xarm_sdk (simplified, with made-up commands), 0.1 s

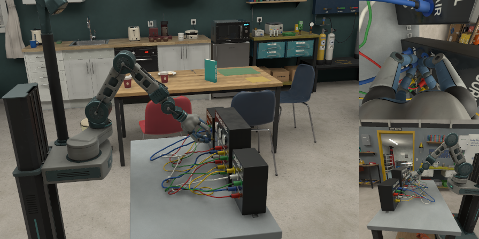R 651 120 148, 73 0 -68, 48 -71 51, 11, tips 0 -20 158, 10 0 154, 0 10 154, -23 0 159. Base. Camera 348 -1524 862, 9 93 -35, 99 -11 -3
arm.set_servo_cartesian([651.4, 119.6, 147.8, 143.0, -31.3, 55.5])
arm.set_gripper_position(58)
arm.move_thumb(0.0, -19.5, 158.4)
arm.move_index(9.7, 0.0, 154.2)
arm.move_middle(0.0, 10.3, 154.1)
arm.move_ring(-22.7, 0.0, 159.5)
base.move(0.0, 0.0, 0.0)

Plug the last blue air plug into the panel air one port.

arm.set_servo_cartesian([659.2, 121.1, 148.0, 140.7, -32.2, 55.8])
arm.set_gripper_position(0)
arm.move_thumb(0.0, -6.6, 152.3)
arm.move_index(1.0, 0.0, 149.3)
arm.move_middle(0.0, 1.4, 149.2)
arm.move_ring(1.3, 2.0, 147.5)
